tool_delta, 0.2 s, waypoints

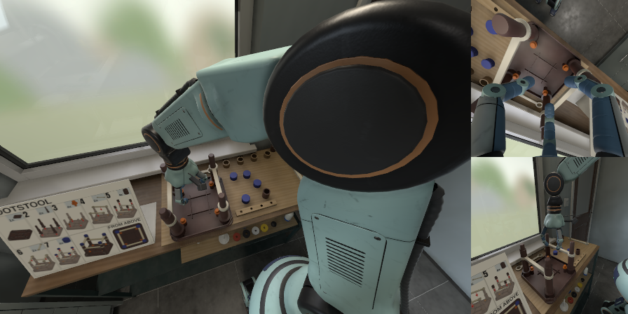R -160 489 280, -1 100 0, -93 -1 -36, 56, tips 0 -36 147, 31 18 147, -31 18 146. Base. Camera 743, 0 75 66, 100 0 0

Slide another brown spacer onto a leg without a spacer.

R484453514501500507499t500500500i500500500m500500500 B500500500
